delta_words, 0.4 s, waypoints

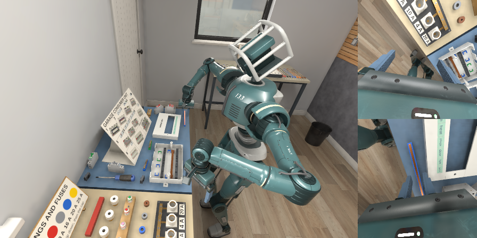R 97 798 1180, -1 100 0, -100 -1 2, 28. L 109 650 451, 0 100 -1, -64 1 77, 110. Base. Camera 847, 4 58 81, 100 -6 0

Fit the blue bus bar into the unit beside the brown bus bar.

R right 1 down 30 near 1 tipaway 0 L right 0 B500500500
